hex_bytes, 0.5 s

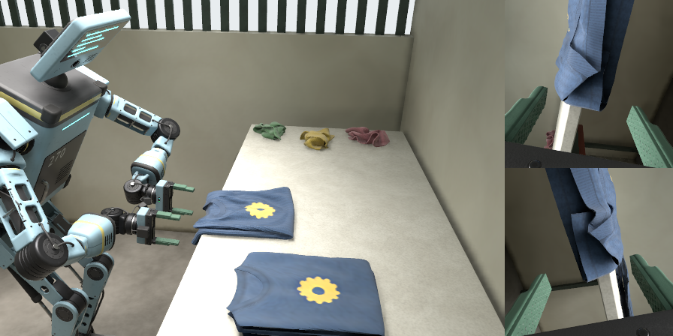R -241 754 1181, 99 11 -8, 11 -99 -1, 84. L -219 752 1368, 98 10 -15, -10 99 1, 84. Base. Camera 1540, 0 41 91, 100 0 0

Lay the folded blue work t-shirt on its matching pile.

7FA7E38347EF75B80D3D08308088288247FD8023B8800800800
